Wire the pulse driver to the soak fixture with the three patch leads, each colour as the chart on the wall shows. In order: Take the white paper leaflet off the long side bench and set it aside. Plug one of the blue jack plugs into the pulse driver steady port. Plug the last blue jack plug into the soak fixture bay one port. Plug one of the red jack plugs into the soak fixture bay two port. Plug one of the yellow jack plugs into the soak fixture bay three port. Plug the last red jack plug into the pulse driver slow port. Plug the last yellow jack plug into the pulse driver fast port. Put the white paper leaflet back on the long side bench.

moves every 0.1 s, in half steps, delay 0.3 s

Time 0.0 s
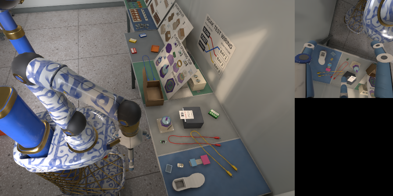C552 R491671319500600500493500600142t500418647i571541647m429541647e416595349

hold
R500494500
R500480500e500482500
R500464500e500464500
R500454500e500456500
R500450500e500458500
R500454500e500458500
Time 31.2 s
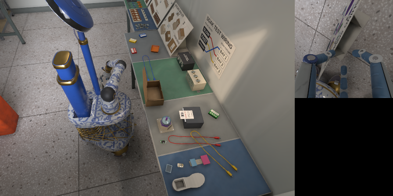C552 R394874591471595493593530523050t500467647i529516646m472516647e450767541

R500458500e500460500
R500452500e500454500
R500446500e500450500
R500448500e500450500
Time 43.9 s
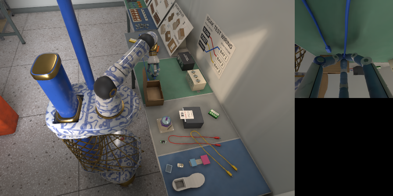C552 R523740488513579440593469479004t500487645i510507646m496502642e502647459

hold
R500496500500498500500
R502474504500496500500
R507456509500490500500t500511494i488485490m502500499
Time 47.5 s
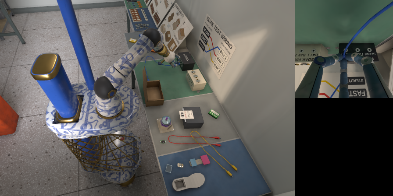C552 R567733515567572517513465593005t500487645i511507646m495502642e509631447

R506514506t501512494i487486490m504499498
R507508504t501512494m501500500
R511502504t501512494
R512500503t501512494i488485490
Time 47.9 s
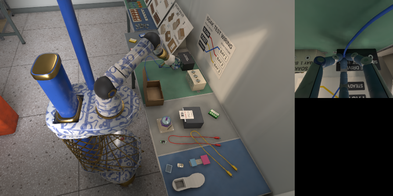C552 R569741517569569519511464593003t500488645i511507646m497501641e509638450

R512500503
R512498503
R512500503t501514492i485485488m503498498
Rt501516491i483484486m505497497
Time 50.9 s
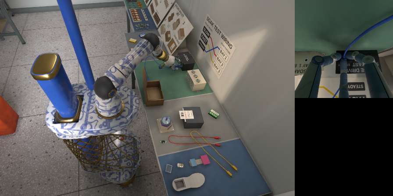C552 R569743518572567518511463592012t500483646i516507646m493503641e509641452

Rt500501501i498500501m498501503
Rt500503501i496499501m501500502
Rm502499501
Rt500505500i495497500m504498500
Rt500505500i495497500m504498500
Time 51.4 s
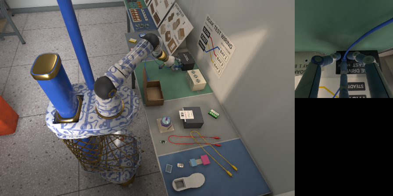C552 R569743518572567518511463592018t500483646i516508647m486508646e509642452

Rt500503500i498499499m501500500
Rt500503498i493497496m506497497
Rt500503497i493496495m507496495
Rt500505497i492495496m509495496
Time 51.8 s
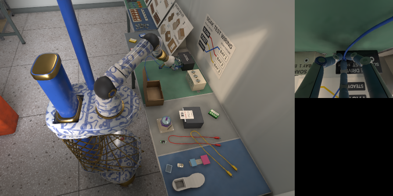C552 R569743518572567518511463592010t500488647i512506648m488507647e509642452

Rm507496497
hold
R504500500
R509498501m505497497
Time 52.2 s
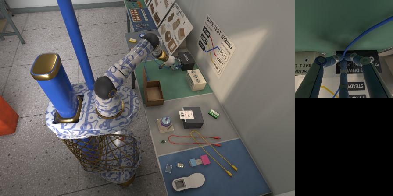C552 R569743518572566518511462592006t500489645i509505646m490505645e509641452

R511496502
R514494504
R517494503
R519494504
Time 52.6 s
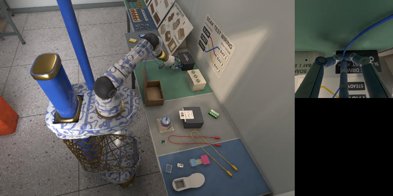C552 R569743518572567518511463592003t500490645i509504646m492504645e509641452

R519496504
R520498502
hold
hold
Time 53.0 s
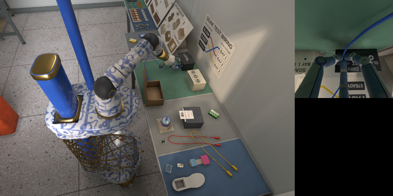C552 R570741518572567518511463592002t500489645i509504646m494503643e509641452

R506500501t500504499m502500500
R500496500500500500500t500501500i497500499m498502501
R494480499500498504500t500495500i504504500m492505502
R488458497498500511500t500491501i508506501m488507503
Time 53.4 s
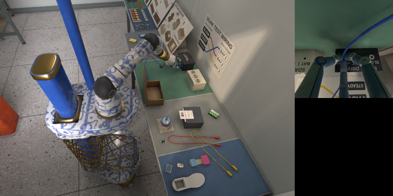C552 R571741518572567518511463592002t500489645i509503646m495503643e509641452

R476434493495504516500t500491501i509506501m489506502
R468426488496510519500
R448448478498530515500
R432480469498550508500e476488514
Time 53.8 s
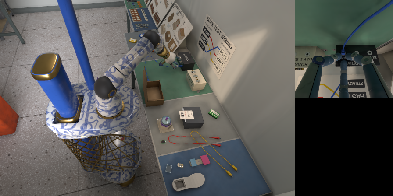C552 R569736518568571517514464592016t500483646i514507646m486508646e509637450

R425498465497560505500
R427504462498564503500
R425506462498566503500
R423508461498566503500
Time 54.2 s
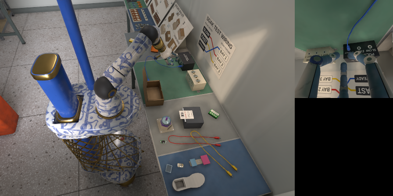C552 R557727512564577500539467586026t500479647i518510646m482510646e506628448

R426508461499564502500
R427506462499566502500
R427506462498566503500e493524517
R427506462498564503500e498522511
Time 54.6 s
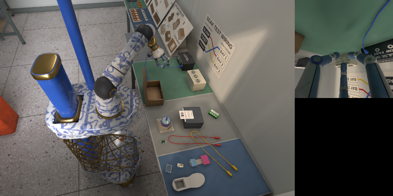C552 R541728503556578471575468558026t500479647i518510646m482510646e500631455

R428506460499566502500e501516505
R428508460499564502500
R436524462499558502500
R447540464499550502500
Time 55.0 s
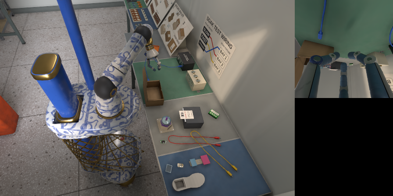C552 R525730494537578450593468518026t500479647i518510646m482510646e497635458

R469550474501530503500
R489548487501512503500
R497530494
hold
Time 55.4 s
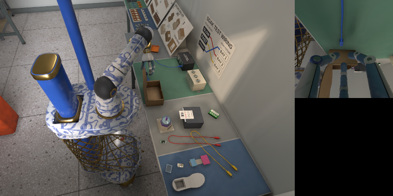C552 R512736486515579440593468481026t500479647i518510646m482510646e499637458

R501500498
hold
R500500500
hold
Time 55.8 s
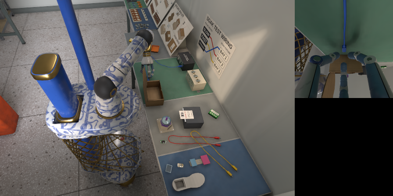C552 R511741485512579440593469479026t500479647i518510646m482510646e500641459

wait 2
R500514500
R499528502
R499528502
R497522501
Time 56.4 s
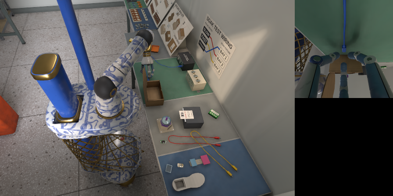C552 R511741485512579440593469479026t500479647i518510646m482510646e500641459

R498512499
R500504500
hold
hold
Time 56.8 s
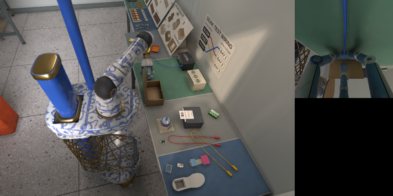C552 R511746485512579440593469479026t500479647i518510646m482510646e499645461

Rt500504500i496498500m505498500
Rm508495500
Ri496498500m504498500
Rt500504501i496498500m504498500
Ri496498500m503499500
Rt500504500i496498500
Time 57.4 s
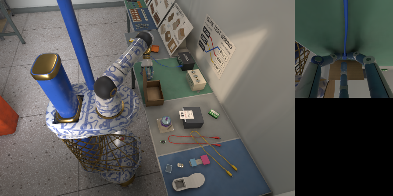C552 R511747485512579440593469479021t500482646i516509646m484509647e499645461

Rt500505497i492495495m508496496
Rt500511493i485490489m514492490
Rt500507495i490492493m509495494
Rt500506497i493492495m503498498
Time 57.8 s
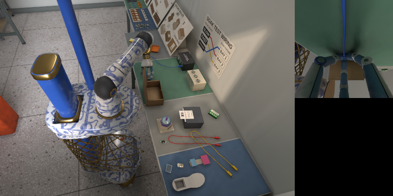C552 R511747485512579440593469479012t500486647i513508647m489507647e499645461

Rt500508496i490490493m503498498
Rt500510495i487489491m505497497
R499490502t500511494
R499472502i487489491e504484493
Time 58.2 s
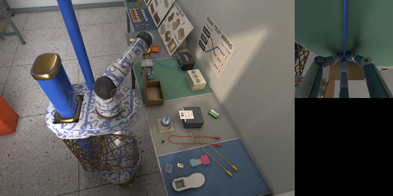C552 R511747485512579440593469479005t500487645i511508646m495503642e499645461

R498460503i488488491m504498498e502478492
R500458504e500476493
R500468504
R499484502i488487490m503498499
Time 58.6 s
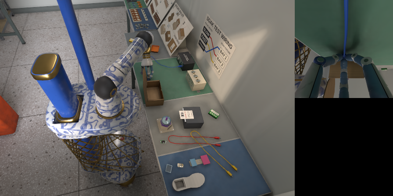C552 R511746486512579440593469479004t500488645i510508646m496502642e500644460

hold
R500500500498500499500
Ri488486490m502499499
hold
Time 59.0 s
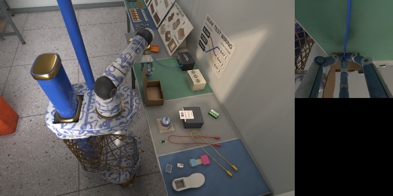C552 R510738486512579440593469479004t500488645i510508646m497502642e499640459

R503486499500496500500
R508464502500492500500i488485490m501500500
R524458503500480500500
R548472501498460499500
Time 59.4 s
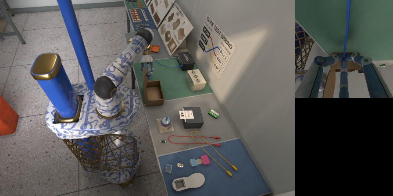C552 R511738486513579440593469479003t500487645i511507646m497502642e499640459

R568488499498446499500t501512494
R574494497498442499500t501513493i487484489
R575494495499440497500t501515492i485483487m503499499e515472474
R577496495499438497500t501516490i483481485m505497497
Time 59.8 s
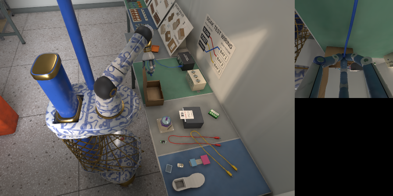C552 R517731487523578442595469495004t500487645i511507646m497502642e499634457

R577496495499438497500t501517490i482481484m506497497
R577496495499438497500t501517490
R576496496499438497500t501517490m505498497
R577496495501438498500
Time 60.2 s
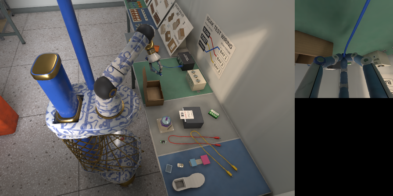C552 R533730487546578456588469536003t500487645i511507645m497502642e501629452

R579494493502438497500
R577494495502438497500t501518489i482480483m504498498
R579498496502440497500e531482448
R581504497502444497500t501517490m503499499e537494450
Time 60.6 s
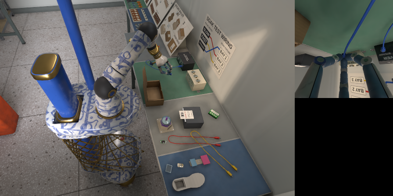C552 R551730486561577480562469572003t500488645i511507645m497502642e505621444

R569514497501458494500t501516490i483480484
R553524501503476490500
R532524505504490493500t501517490m502499499
R515514502
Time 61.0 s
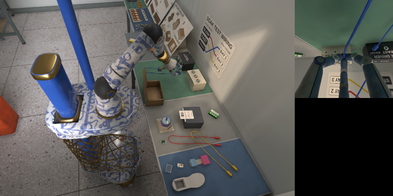C552 R568730487565575509526468591003t500488645i511507645m497502642e511618434

R503502499501500498500t501515492i485482486m499501501
Rt501512493i488485489m496502502
Rt501513493i487485489
Rt501513492
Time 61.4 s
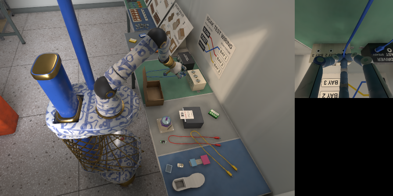C552 R575734487567573517514466593003t500488645i511506645m497502642e515622433

R500500500t501513493m500500501
hold
Rt501511495i489487491
Rt501512494i487485490m503498498
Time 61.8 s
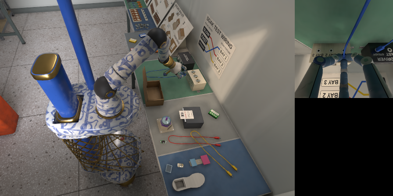C552 R575734487567572517514466593005t500487645i511507645m494504644e515622433

Rt501513493
R500510500501498498500t501513493
R498528499502498497500t501513493m501499499
R499534497502498497500
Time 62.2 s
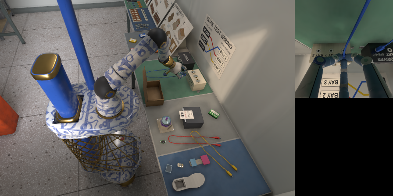C552 R575734487567572517514466593005t500487645i511507645m494503644e515622433

R501530498
R505518499
R509508501t501513493i487484489m500501500
R511502502
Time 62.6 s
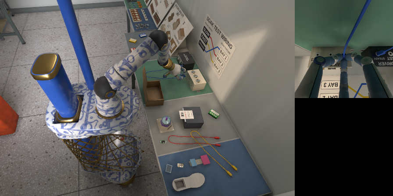C552 R575738487568571518512465593005t500487645i511507645m495503643e517626434

R512500503
R512500503
R511500504t501513493i487486490m508495494
R510498503t501511495i489488492m506496496
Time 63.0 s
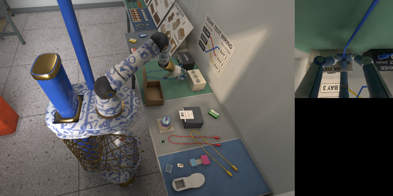C552 R577741487568571519512464593005t500487645i511507645m495503643e518628434

R508498502t501512494i488486491m504497497
Rt501514493i486485489m505497497
Rt501516491i484484487m507496495
Rt501517490i482483485m509495494
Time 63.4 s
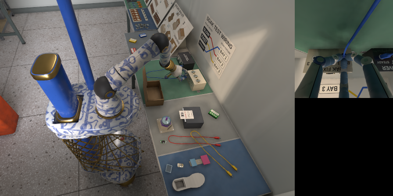C552 R578741488568571519512464593003t500487645i511507645m497502642e518629434

R509500501t501517490
R512502503t501517490m508495494
R515502502t501516491
R517502503
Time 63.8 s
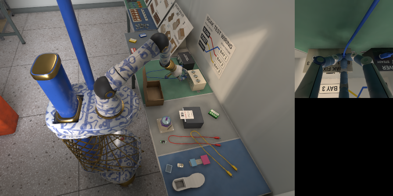C552 R579741488568571519512464593003t500487645i511506645m498501641e518629434

Rt501516491i482484486m507496496
R513502501t501517490m506497496
Rt501517490i482485486
Rt501517491m505497497
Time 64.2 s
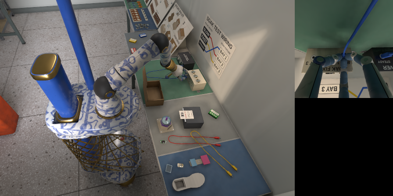C552 R580741488568571519512464593002t500487645i512505645m499500640e519629434

Rt501517491
R509500501t501509496i490492494m503499499
R502500501t500500499i499500500m501500500
R498500499500500500500t500499500i501500500m499501500
Rt500499500i501500500m498501500
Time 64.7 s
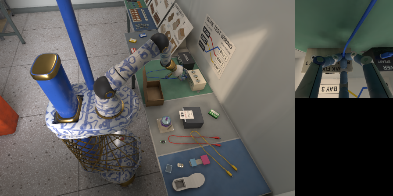C552 R580741488568571519512464593002t500487645i512505645m499500640e519629434

R498500499t500498500i501500500m497501500
Ri501500499
R492502498499500497500m498501500
R485502494501502494500m499501500
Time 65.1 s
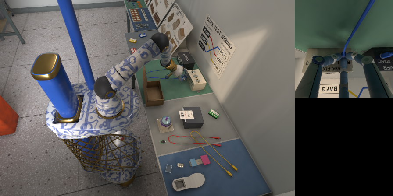C552 R580741488568571519512464593006t500484646i514506646m498501640e519629434

R485504494502504492500
R490508497501502494500t500501500i501501501m497502502
R494508499500500496500t500500501i501502501m492505504
R496504500501500498500t500499501i501502501m491506505
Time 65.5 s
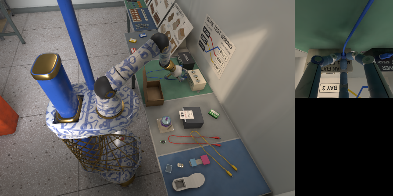C552 R578741488570569518511464593009t500483645i514506645m496502640e518629434

Rt500498501i501502501m492505504
Rm494503503
hold
Rt500505500i496498500m503498501
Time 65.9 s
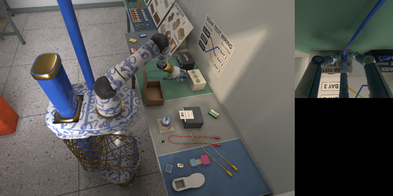C552 R576742487572567518511463592013t500483646i515507646m491505643e519630435

hold
Rt500505500i496498500m505497500
Rt500505500i496498500m505497500
Ri496498500
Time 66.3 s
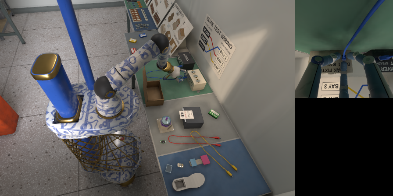C552 R576742487572567519511463592019t500483647i515509646m485508647e519631435

Rt500505498i494497497m507496496
Rt500505497i493496496m508496495
hold
Rt500505498m505497498
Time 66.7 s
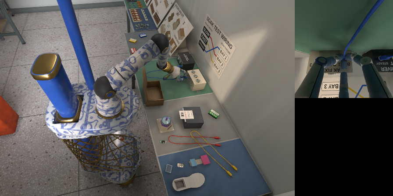C552 R576742487572567519511463592007t500489647i511506647m490505647e519631435

Rm504498499
R504498500i495497498
R506498501
R510496503m505497497
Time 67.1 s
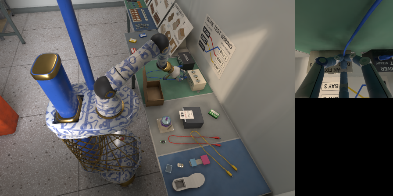C552 R576742487572567519511463592001t500491645i508505645m494503645e519630435

R514494504
R517492503
R519494504i494499497
R519496504i494498497
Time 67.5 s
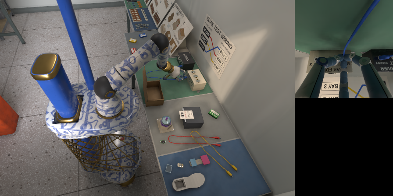C552 R576742487572567519511463592000t500491646i508504645m494503645e518630435

R519500504
R515500502
hold
hold
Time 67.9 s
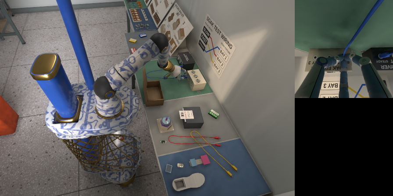C552 R578741488571567518511463592000t500491646i509503645m495503645e518630435

R508500502t500503498i495499498m503499498
R500496500500500500500t500497500i501503500m496502500
R494478499499500506500t500491501i507506501m489506502
R489456496497500512500t500489501i510507501m488507502
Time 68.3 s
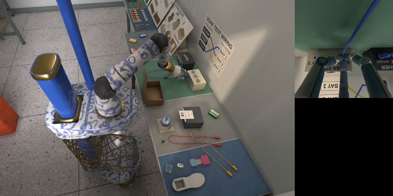C552 R578741488571568518511463592000t500491646i509503645m495503645e518630435

R481432489495500516500
R485422477495500516500
R509436445497502510500
R536456412498506503500m499501500
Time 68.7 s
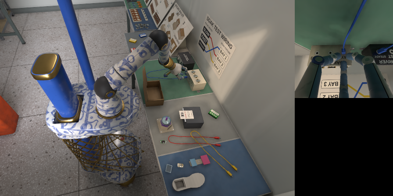C552 R576736487568571518513464592016t500483646i514508646m487507646e517625433

R551468395498508499500
R553472392499506497500
R553474392499506497500
R554474390499508497500
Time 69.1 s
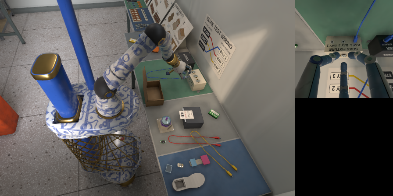C552 R579722473564576514518467593026t500479647i518510646m482510647e512611424

R553474394498508496500
R552474393499506495500
R550478392500506496500
R548484387499508497500e502494450
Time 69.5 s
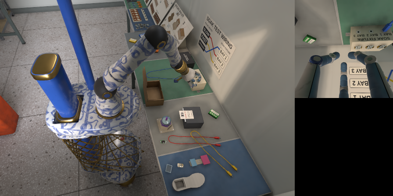C552 R589717453566574511521467592026t500479647i518510646m482510647e512606411

R541494385498510499500
R531508386500510500500
R524520384501510503500
R520528384500510504500
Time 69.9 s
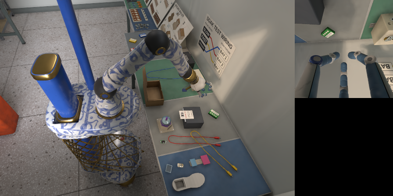C552 R600713429568573507525467591026t500479647i518510646m482510647e513604399

R517532385500510504500
R515532384501512505500
R515532384501512505500
R514532385501510503500
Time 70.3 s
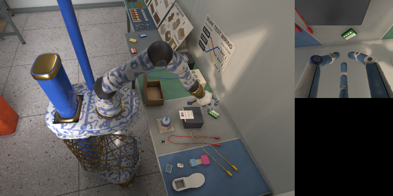C552 R606717401567575502533468589026t500479647i518510646m482510647e515606385

R514532385501510503500
R515534384501512505500
R517544405502510504500
R516556426501506503500
